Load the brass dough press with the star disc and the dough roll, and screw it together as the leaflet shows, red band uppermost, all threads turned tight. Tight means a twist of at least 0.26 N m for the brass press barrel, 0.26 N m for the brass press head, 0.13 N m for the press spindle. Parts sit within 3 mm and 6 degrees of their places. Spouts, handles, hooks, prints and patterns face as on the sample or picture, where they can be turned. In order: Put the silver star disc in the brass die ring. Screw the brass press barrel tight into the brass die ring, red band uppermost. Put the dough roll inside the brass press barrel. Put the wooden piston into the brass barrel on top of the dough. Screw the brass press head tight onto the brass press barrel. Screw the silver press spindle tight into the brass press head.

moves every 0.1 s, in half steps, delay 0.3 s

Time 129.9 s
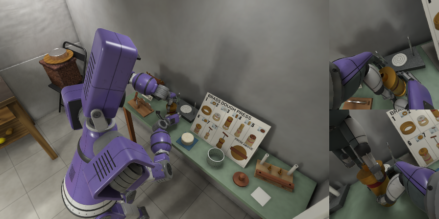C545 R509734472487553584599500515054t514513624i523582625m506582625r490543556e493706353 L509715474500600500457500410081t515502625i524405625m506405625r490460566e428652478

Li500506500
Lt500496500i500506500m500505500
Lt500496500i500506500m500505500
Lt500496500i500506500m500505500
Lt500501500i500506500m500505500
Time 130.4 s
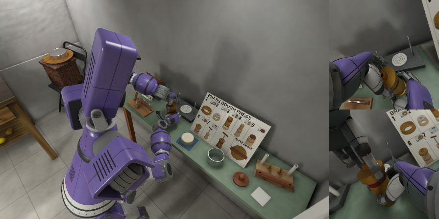C545 R509734472487553584599501515054t514513624i523582625m506582625r490543556e493706353 L509716474500600500457500410073t515498625i524410625m506410625r490460566e428652478

Li500501500m500505500
Lm500505500
Lt500493500i500503500m500502500
Lt500484500i499507500m500505499r500500497
Lt501477499i499511499m500509498
Lt501479499m500510498r500500497
L500500500500512500500t501479499i499512499m500511498r500500497
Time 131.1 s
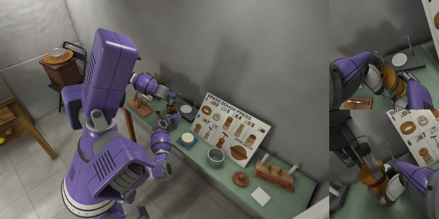C545 R509734472487553584599501515054t514513624i523582625m506582625r490543556e493706353 L509716474500600500457500410066t515497624i524415625m506416625r490460566e428652478

L500500500500542500500r500500497
L500500498500574500500r500500497
L500500498500600500500e431480511
L500500498498604500500r500499497e444470508
L498500498498596500500
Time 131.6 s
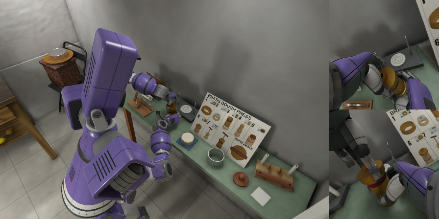C545 R509734472487553584599501515054t514513624i523582625m506582625r490543556e493706353 L509716474500600500441500419064t515495625i524416625m506416625r490460561e422651479

L498500498498582500500
L498500500500576500500r500499498
L498500500500572500500
L498500500500570500500
L496500500498570500500r499499499e524504498
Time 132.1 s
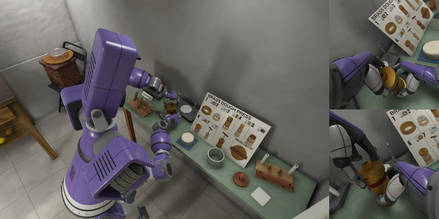C545 R509734472487553584599501515054t514513624i523582625m506582625r490543556e493706353 L509716474500600500401500488064t515495625i524416625m506416625r490459557e414646480

L496500500498580502500
L498500500500588500500
L498502500500596500500
L496500500500606502500e595518480
L498500500500614502500
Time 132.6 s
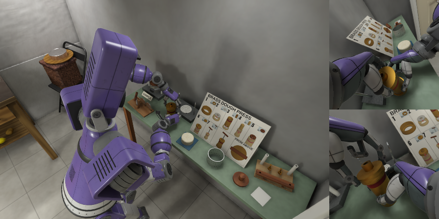C545 R509734472487553584599500515054t514513624i523582625m506582625r490543556e493706353 L509716474500600500414500552064t516495625i524415625m506416625r489457555e421649479

L498500502500616502500
L496502500500618502500
L496500502502620502500t499480498i499513499m500512498e630496431
L498500502502612502500
L498500502502598504500
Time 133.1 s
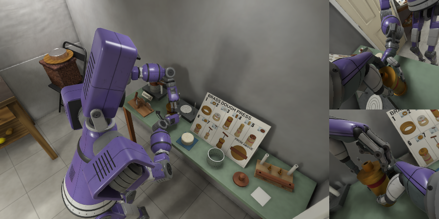C545 R509734472487553584599500515054t515513624i523582625m506582625r490543556e493706353 L509716473501600500493500600064t516494625i524415625m506416625r489457555e448653470

L498500502502574504500
L500498502502538502500
hold
hold
Lt501484500i499510500m500510499
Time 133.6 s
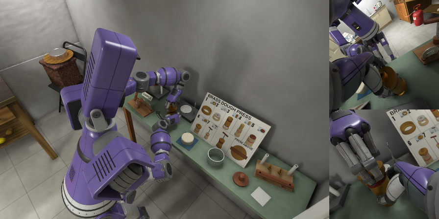C545 R509734472487553584599501515054t515513624i523582625m506582625r490543556e493706353 L509716473500600499568500573064t514494624i524415625m506415625r489457555e467653457

Lt501494500i500504500m500504500
Lt500501500i500499500m500499500
Lt500501500i500499500m500499500
Lt500502500i500498500m500499500
Rt503538490 Lt500502500i500498500m500498500
Lt500505500i500495500m500495500r500500501
Lt501505500i500493500m500491500r500501505
Lm500493500
Lt501501500m500497500r501501505
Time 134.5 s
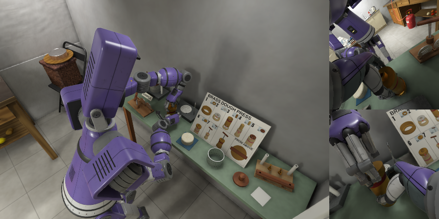C545 R509734472487553584599501515054t515513624i523582625m506582625r490543556e493706353 L509716474500600500569500572070t514497624i524412625m506412625r489457555e467653457

L500500500500498500500r501501505
L500500500500476500500r500501505
L500502500500448500500r500501504
L498502500500420500500e439498552
L498500500500398500500
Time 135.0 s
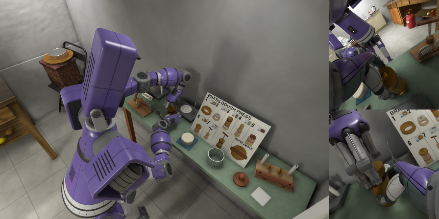C545 R509734472487553584599500515054t515513624i523582625m506582625r490543556e493706353 L509716474500600500568500573081t515501624i524405625m506405626r490459563e466653458

L500498500498386498500
L500498500498384498500e376498565
L500498502498384498500
L500498500498384498500
L500500500498388498500e392480527
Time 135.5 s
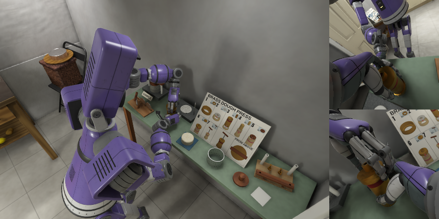C545 R509734472487553584599500515054t515513624i523582625m506582625r490543556e493706353 L509716474500600501494499600081t515501624i524405625m506405626r490460566e443653473

L500498500500394498500
L500498500500406498500e437460512
L500500498500420498500
L500500500500430498500
L500498500500434498500
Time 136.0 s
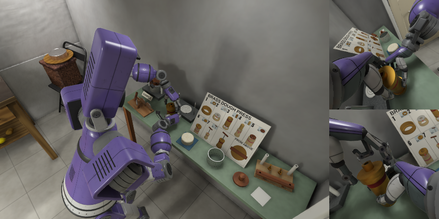C545 R509734472487553584599500516054t515513624i523582625m506582625r490543556e493706353 L509716474499600501414499551081t515501624i524405625m506405626r490460566e419647479

L500500498498434500500e488502499
L500500498498432500500e490526499
L502500500500426500500e496544496
L500502502500412500500
L502498504502396498500
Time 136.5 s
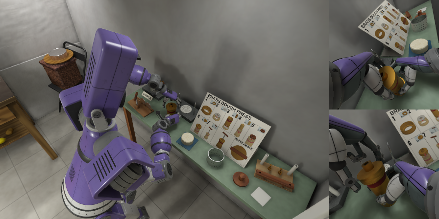C545 R509734472487553584599500515054t515513624i523582625m506582625r490543556e493706353 L509716474499600500400499492081t515501624i524405625m506405626r490460566e414645480

L502500502502386498500
L502498502502384500500
L500500500500396500500
L500500500500420502500e571510483
L498500500500450502500
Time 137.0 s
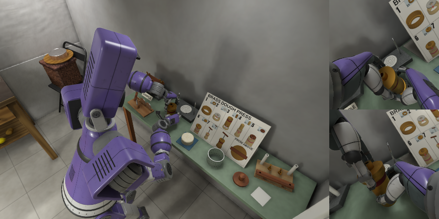C545 R509734472487553584599500515054t515513624i523582625m506582625r490543556e493706353 L509716474501600499441500419081t515501624i524405625m506405626r490460566e425654478

hold
hold
hold
Lt500495500i500506500m500504500
Lt500494500m500505500
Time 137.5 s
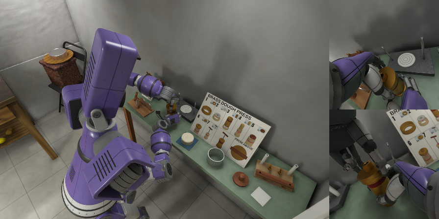C545 R509734472487553584599500515054t515513624i523582625m506582625r490543556e493706353 L509716474500600500486500401081t515501624i524405625m506405626r490460566e435655475

Lt500494500i500506500
Lt500494500i500506500m500505500
Lt500499500i500506500m500505500
Li500506500m500505500
L500500500i500501500m500505500
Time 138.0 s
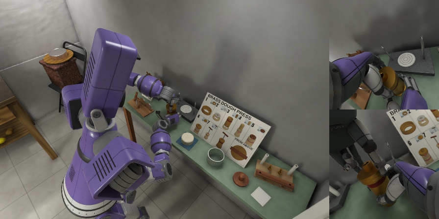C545 R509734472487553584599500515054t515513624i523582625m506582625r490543556e493706353 L509716474500600500486500401070t515496624i524413625m506410626r490460566e435655475

Lm500505499
Lt500495500i499502500m500501499
Lt500487500i499507500m500504499r500500498
Lt501480500i499511500m500508499r500500497
Lt501478499i499512500m500510499
L500500500500510500500t501478498i499513499m500511498r500500497
L500500500500540500500r500500497e469488510
L500500500500566500500
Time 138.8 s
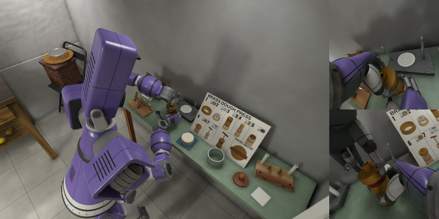C545 R509734472487553584599500515054t515513624i523582625m506582625r490543556e493706353 L509716474500600500486500401064t515495624i524415625m506415625r490460563e435655475

L500500500500578500500r500500497
L500500500500568500500
L500500500500538498500
L500500500500514498500r500499498
hold
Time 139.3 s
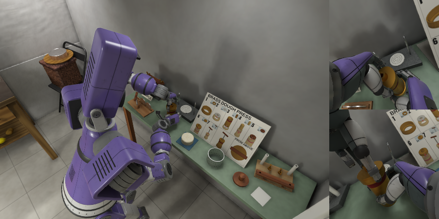C545 R509734472487553584599500515054t515513624i523582625m506582625r490543556e493706353 L509716474500600500441500420064t515495624i524416625m506415625r490460559e424653478

hold
L500500500500530500500t500478499m500510499r500499499e480488505
L500500500500562500500
L498500500500578500500
L498500500500576500500r500499499
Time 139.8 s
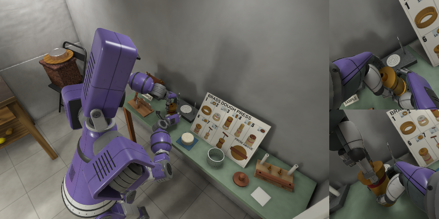C545 R509734472487553584599500516054t515513624i523582625m506582625r490543556e493706353 L509716474500600500431500428064t515495624i524416625m506415625r490458557e421652479

L500500500500548500500
hold
Lt497478498
hold
L498500498500508500500
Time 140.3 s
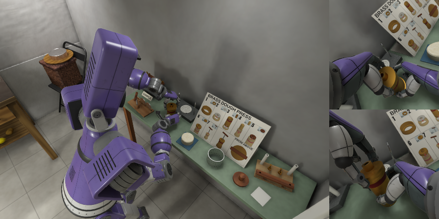C545 R509734472487553584599500515054t515513624i523582625m506582625r490543556e493706353 L509716474500600500405500468064t518495624i524415625m505416625r490457556e414649480

L498502498500534500500t495478498m501510498e496488500
L498502498500560500500
L498502500500574500500
Rt502538489m500481496 L498502500500574500500
L500500498500554498500t489479498
Rt499540488m501484497 L500500496500528498500t483480498m502509499
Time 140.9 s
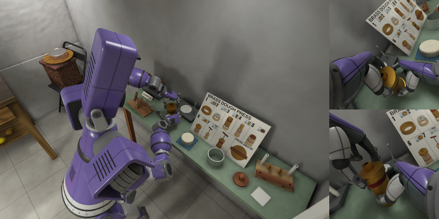C545 R509734472487553584599500515054t516512625i523581625m506581625r490543556e493706353 L509716474500600500400500494064t520494624i523414625m505415625r490457556e414647480

Lt480479498i502515500
hold
Lt484482499i502513500m502507499
Lt493493500i501505500m501503500
Rt497540489m500485498 L498500498t501500500i500499500m500499500
